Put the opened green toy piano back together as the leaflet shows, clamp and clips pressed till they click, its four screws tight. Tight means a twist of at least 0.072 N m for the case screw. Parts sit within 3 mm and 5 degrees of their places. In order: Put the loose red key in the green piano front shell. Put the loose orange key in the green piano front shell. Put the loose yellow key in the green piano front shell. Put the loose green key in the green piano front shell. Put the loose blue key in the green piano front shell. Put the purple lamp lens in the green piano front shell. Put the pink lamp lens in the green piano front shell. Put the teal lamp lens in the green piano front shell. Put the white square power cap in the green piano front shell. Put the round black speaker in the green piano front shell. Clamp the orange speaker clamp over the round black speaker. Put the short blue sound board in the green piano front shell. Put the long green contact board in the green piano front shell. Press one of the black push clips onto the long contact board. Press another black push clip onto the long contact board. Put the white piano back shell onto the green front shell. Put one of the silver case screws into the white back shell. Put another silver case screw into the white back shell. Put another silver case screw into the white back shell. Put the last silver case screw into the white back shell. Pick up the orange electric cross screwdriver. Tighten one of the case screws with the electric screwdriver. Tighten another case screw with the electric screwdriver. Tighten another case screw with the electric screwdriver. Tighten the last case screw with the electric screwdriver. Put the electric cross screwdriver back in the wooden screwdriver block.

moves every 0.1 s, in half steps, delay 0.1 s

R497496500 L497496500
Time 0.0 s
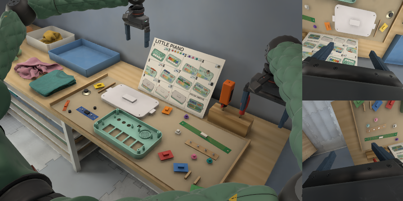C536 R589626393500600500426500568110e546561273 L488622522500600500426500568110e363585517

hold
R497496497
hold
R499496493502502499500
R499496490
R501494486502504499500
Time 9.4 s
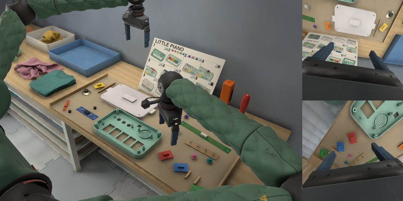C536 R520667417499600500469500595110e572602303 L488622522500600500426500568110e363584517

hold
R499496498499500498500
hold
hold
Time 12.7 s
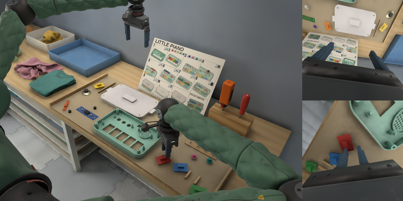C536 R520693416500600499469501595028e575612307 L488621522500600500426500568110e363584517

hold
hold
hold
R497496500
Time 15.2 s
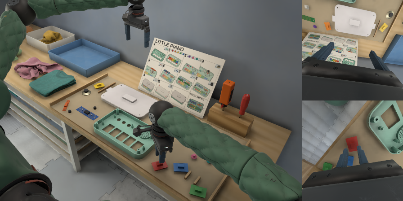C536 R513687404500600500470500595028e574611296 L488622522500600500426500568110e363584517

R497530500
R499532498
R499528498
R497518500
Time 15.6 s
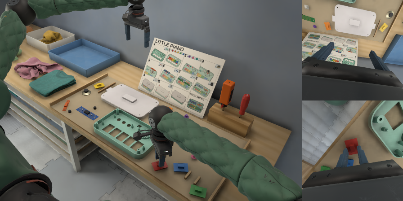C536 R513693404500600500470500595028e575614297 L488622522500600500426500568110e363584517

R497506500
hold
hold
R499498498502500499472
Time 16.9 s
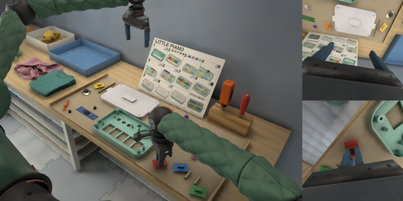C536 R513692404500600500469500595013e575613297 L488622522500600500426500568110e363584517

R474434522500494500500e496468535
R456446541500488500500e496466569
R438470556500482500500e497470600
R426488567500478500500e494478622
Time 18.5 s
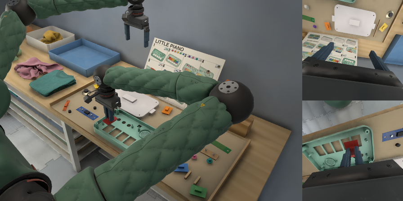C536 R458682455500600500424500565013e555599375 L488622522500600500427500568110e363584516

R491546508
R499528498503498500500
R499512496
hold
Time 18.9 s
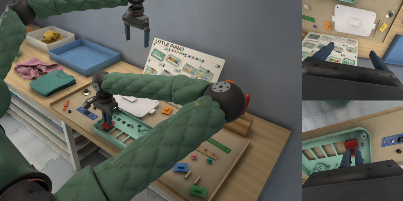C536 R456690457500600501422500563013e552604382 L488622522500600500427500568110e363584516

hold
hold
hold
R500498497
R502498496
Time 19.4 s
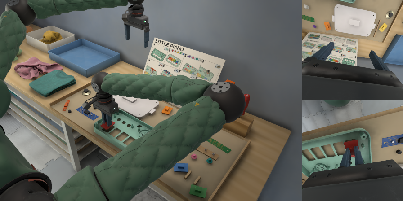C536 R456691457500600501422500563013e552604382 L488622522500600500426500568110e363584516

hold
R502498499
hold
R500498497
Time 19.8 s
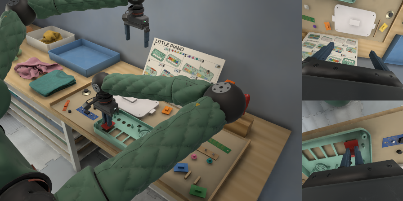C536 R457691457500600501422500563013e552604382 L488622522500600500426500568110e363584516

hold
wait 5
R500504497
R500510497500502500500
R500514497
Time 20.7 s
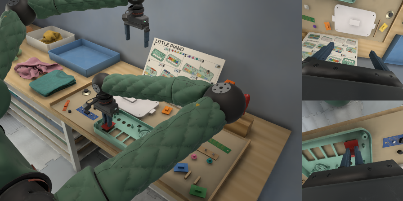C536 R457692456500600500422500563013e553605382 L488622522500600500426500568110e363584516

R500514497500500500500
R500512497
R500510497
hold
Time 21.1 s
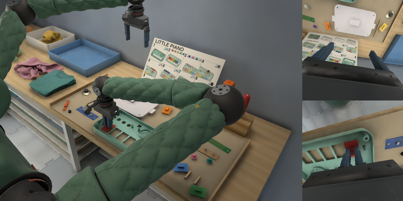C536 R457695456500600500423500563013e553607382 L488622522500600500426500568110e363584516

hold
hold
R499498498500500500510
R499498498500500500509
hold
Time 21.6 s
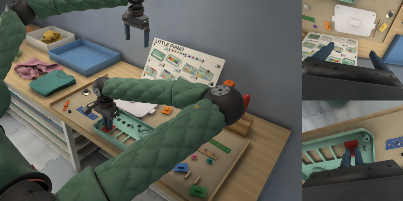C536 R457696456500600500423500563013e553607383 L488622522500600500426500568110e363584516

hold
hold
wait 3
R500482497 L487502500500496500500
R502464499 L470510505500490500500
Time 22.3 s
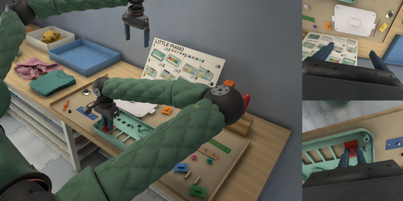C536 R457696456500600500423500563022e553607383 L488622522500600500426500568110e363584516

R507444502e502478487 L444520511500480500500
R519434507500498500500e504474480 L422530514500472500500
R543444519500496500500e513488473 L411536519500468500500
R569466531500492500500e519508470 L411538519500468500500
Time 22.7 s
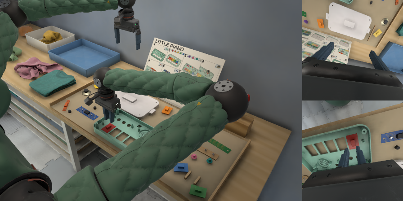C536 R460684458500600500422500562022e553602380 L474628526500600500416500555110e351587518

R588484540500492500500e523520472 L411538519500468500500
R593494544500492500503e522524476 L411536519500468500500
R596498544500490500500e518526481 L408536522500468500500
R592498542500490500500e515522484 L406536520500468503500
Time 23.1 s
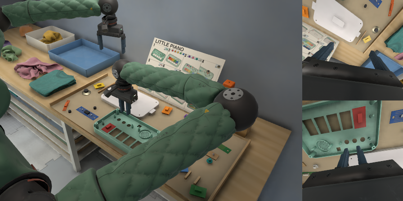C536 R478681467500600500418500557025e557603373 L455636531501600500406501533110e331593519

R596496544502490499500 L405536521501466502500
R595496545502490499500 L408538519500468500500
R593498544502490499500 L418534515500472500500e436536490
R596498544502490499503 L428528515500474500500e446530489
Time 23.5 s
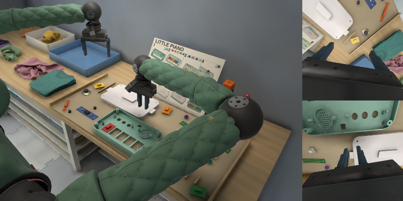C536 R499681477500600500414500551025e561607369 L435645535500600500400500509110e312602517

R592498542502492499500 L450518509500482500500e468522493
R592500542500492500500 L467510505498488501500
R575508535500492500500e496522520 L487502500
R560516527502494499500
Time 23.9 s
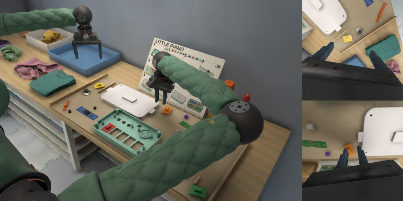C536 R519682487499600500411500545028e562611368 L425650538500600500400500497110e302607514

R533520514502496499500
R514522504
R502512499
hold
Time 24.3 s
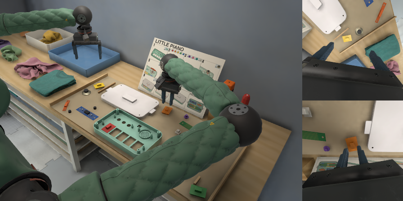C536 R525687490499600500410500543028e562614369 L425650538500600500400500497110e301607514

hold
hold
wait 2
L500494497
L499492496
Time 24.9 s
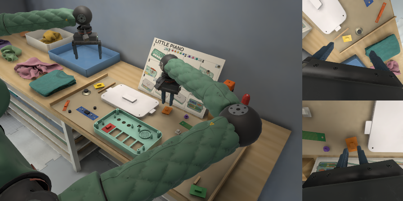C536 R525687490500600500410500543028e562614369 L425650538500600500400500497110e301607514

hold
hold
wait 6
R502510499
R502524499
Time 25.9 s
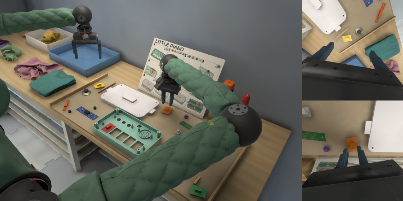C536 R525687490500600500410500543028e562614369 L425649538500600500400500497110e301607514

R502532499
R502532499
R500526497e496520514
R499516496e496514511
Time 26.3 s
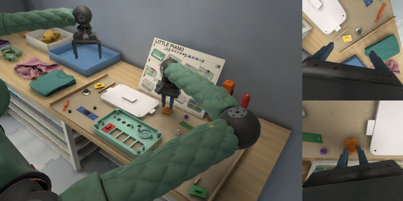C536 R525693490500600500410500543028e562618370 L425649538500600500400500497110e301607514

R500504497e495508512
R500500497
hold
R500498497500498500472
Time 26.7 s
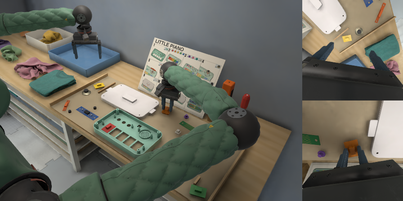C536 R525696490500600500410500543028e562618370 L425649538500600500400500497110e301607514

hold
hold
hold
hold
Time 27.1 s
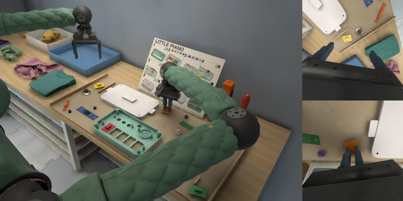C536 R525696490500600500409500542013e562618370 L425649538500600500400500497110e301607514

hold
R500480497
R500460497
R496438495
R488430489500502500500
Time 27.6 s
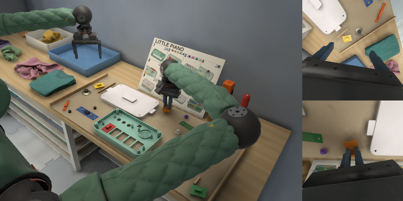C536 R525691490500600500409500542013e562617370 L425649538500600499400500497110e301607514

R465438475500506500500e495468497
R441454459500508500500
R422472446500508500500
R414490440500510500500e500492494
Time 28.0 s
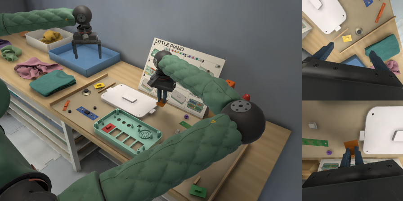C536 R516679484500600500411500546013e562609367 L425649538500600500400500497110e301607514

R410498435500510500500e499490498
R408498437498510501500e497490503
R408498437498512501500e495492507
R408498437498512501500e494496511
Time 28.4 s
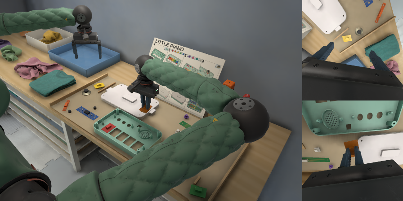C536 R497679471500600500415500553013e562605364 L425649538500600500400500497110e301607514

R407498435500510500500e492492512
R410498438500510500500e489490518
R410502438501510502500e486492523
R418510444500510503500e488496523
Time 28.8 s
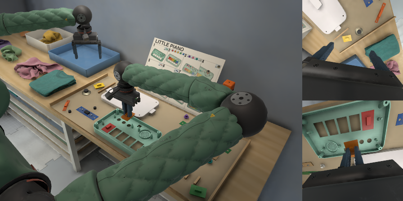C536 R477679457501600500420501559013e560602365 L425649538500600500400500497110e301607514

R439530457498508501500
R464548473
R484548487
R496534495
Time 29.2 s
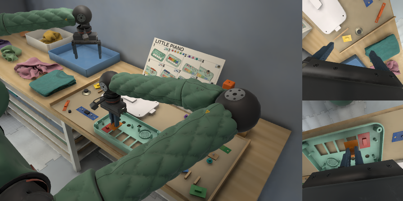C536 R465687450500600500422500563013e558602370 L425649538500600499400500497110e301607514

R500514497
hold
R500498497
hold
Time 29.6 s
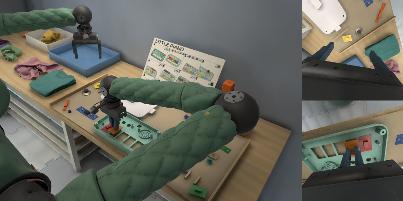C536 R465691450500600500422500563013e559605371 L425649538500600500400500497110e301607514

hold
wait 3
R500504497
R500510497500502500500
R499514498
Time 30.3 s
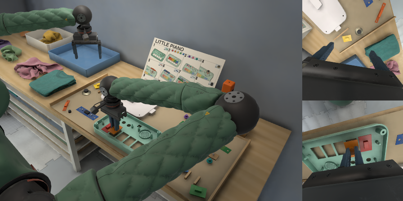C536 R465691450500600500422500563013e559605371 L425649538500600500400500497110e301607514

R499514498
R500514497
R500512497
R500514497500500500500
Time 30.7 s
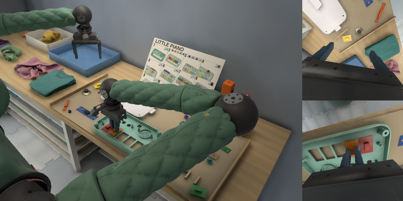C536 R465694450500600500423500563013e559607372 L425649538500600500400500497110e301607514

hold
hold
hold
R500500497500500500510
R500500497500500500509
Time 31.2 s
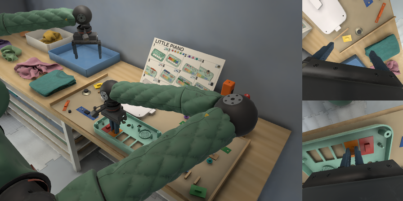C536 R465696450500600500423500563013e559608373 L425649538500600500400500497110e301607514

hold
hold
hold
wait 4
R500480497 L500496497502494499500
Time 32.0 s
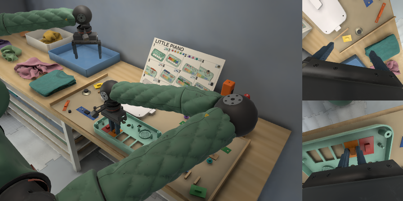C536 R465696450500600500423500563022e559608373 L425649538500600500400500497110e301607514

R502460496e498478494 L502496499502488499493
R505438493502502499500 L503496500500478500500
R511426488502506499500 L503496500501470502493
R533432471501514502500 L504496502501464502500
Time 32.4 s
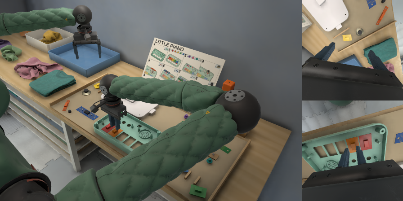C536 R466687449501600500423500564022e559603370 L425649538500600500401500485097e301607514

R557450453498522501500 L506496500500464500494e514492504
R577470439500530500500 L506496500500464500500
R587482433500536500500e538498391 L504496502500462500494
R589490428500536500500e535504385 L504498502500462500500
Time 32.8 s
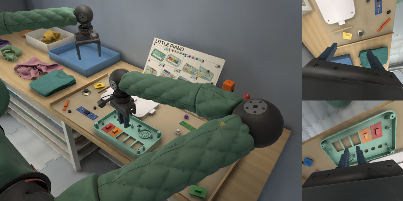C536 R479678439500600501436500577022e564599353 L426649539500600500409500458085e303605514

R589490429500536500500e530510384 L504498505500464500494
R587492430500536500500e524516387 L504498505500464500500
R589492429499536498500e520518385 L504498502500464500495
R589490429499536498500e514522385 L504498502500464500500
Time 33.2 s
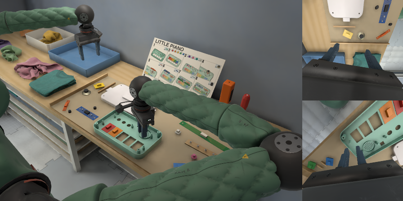C536 R498676424500600501460499591022e571600326 L427649540500600500424500435074e303604514

R592490429500536500500e507524383 L503498503500462500494
R589492429500536500500e501526388 L504498502500462500500
R587490430499536498500e498528393 L504498502502464499494
R589490429499538498500e494530392 L503500503502464499500
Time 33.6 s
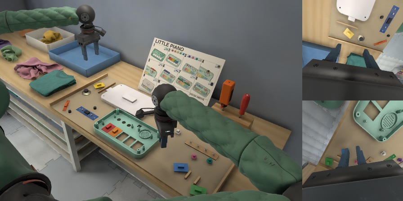C536 R518675409500600501486499599022e573604299 L428650541500600500445500416062e304604514

R590490430500536500500e487532400 L503498503500464500494
R590490430500536500500e484534402 L504498502501464502500
R587492430500536500500e481534411 L505500503501464502495
R583492434499534498500e482534421 L504502505500462500500
